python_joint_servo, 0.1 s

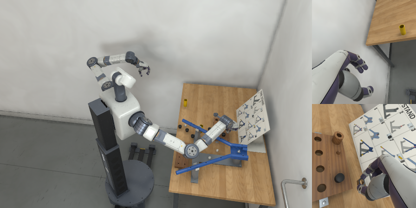R joints 49 50 -30 72 58 -68 0, 666 -453 919, 0 0 -100, 100 7 0, 5, tips 14 33 124, 16 61 125, 7 45 63, -10 42 56, -22 42 51. L joints 104 86 -82 130 83 -76 38, 438 321 1086, 0 -1 -100, -99 15 0, 41, tips 15 -19 125, 23 -75 125, 7 -74 125, -10 -40 66, -21 -39 59. Torso joints 675. Base. Camera -468 -1176 2425, 40 59 -70, 81 -58 -3
right.servo_j([0.863, 0.881, -0.527, 1.256, 1.011, -1.189, -0.003])
right.gripper.move(0.005)
right.move_thumb(0.014, 0.033, 0.124)
right.move_index(0.016, 0.061, 0.125)
right.move_middle(0.007, 0.045, 0.063)
right.move_ring(-0.010, 0.042, 0.056)
right.move_little(-0.022, 0.042, 0.051)
left.servo_j([1.808, 1.497, -1.430, 2.275, 1.444, -1.324, 0.663])
left.gripper.move(0.041)
left.move_thumb(0.015, -0.019, 0.125)
left.move_index(0.023, -0.075, 0.125)
left.move_middle(0.007, -0.074, 0.125)
left.move_ring(-0.010, -0.040, 0.066)
left.move_little(-0.021, -0.039, 0.059)
torso.move(0.675)
base.move(0.000, 0.000, 0.000)

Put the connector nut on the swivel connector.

right.servo_j([0.882, 0.959, -0.473, 1.199, 1.146, -1.232, -0.200])
right.gripper.move(0.000)
right.move_thumb(0.018, 0.054, 0.116)
right.move_index(0.019, 0.041, 0.117)
right.move_ring(-0.011, 0.042, 0.056)
right.move_little(-0.021, 0.041, 0.052)
left.servo_j([1.808, 1.496, -1.430, 2.275, 1.444, -1.325, 0.663])
left.gripper.move(0.040)
left.move_index(0.023, -0.074, 0.125)
